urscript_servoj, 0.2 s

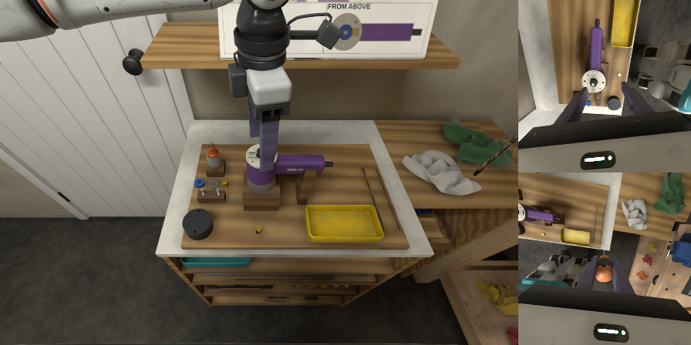R joints 127 64 -96 96 110 -115 -145, 403 -373 391, 0 0 -100, 0 -100 0, 33. L joints 104 10 -95 83 104 -90 -5, 457 -3 241, -1 0 -100, -97 -22 1, 80. Torso joints 400. Base. Head 0 52. Camera 145 0 562, 62 0 -79, 0 -100 0
servoj([2.2202, 1.1223, -1.6777, 1.6715, 1.9156, -2.0126, -2.5284]) # right
rq_move(190) # right
servoj([1.8130, 0.1812, -1.6494, 1.4573, 1.8162, -1.5659, -0.0803]) # left
rq_move(95) # left
set_torso([0.400])
set_base([0.000, 0.000, 0.0000])
set_head([0.0016, 0.9075])

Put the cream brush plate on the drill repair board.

servoj([2.2204, 1.1218, -1.6775, 1.6707, 1.9164, -2.0132, -2.5284]) # right
rq_move(255) # right
servoj([1.7922, 0.1579, -1.6401, 1.3693, 1.7883, -1.5803, -0.2942]) # left
set_base([0.000, 0.000, 0.0003])
set_head([0.0021, 0.9054])
